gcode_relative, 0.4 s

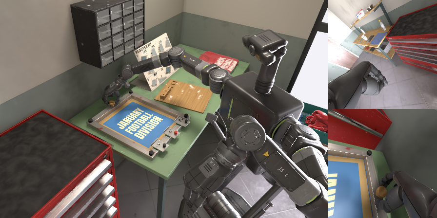R 422 -682 56, -1 0 -100, 97 -23 -1, 38, tips 15 20 125, 23 73 126, 7 74 125, -10 40 66, -21 39 59. L 504 246 401, 0 0 -100, -100 0 0, 0, tips 13 -49 121, 21 -45 123, 5 -50 125, -12 -51 122, -28 -88 110. Base. Camera 780 520 975, -41 -67 -61, -87 49 5

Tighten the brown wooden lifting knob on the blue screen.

T1 G91 G1 X0.6 Y-0.8 Z0.3 A-0.2 B-0.3 C26.5 S38.1
T2 G91 G1 X0.0 Y0.0 Z0.0 A0.0 B0.0 C0.0 S0.6
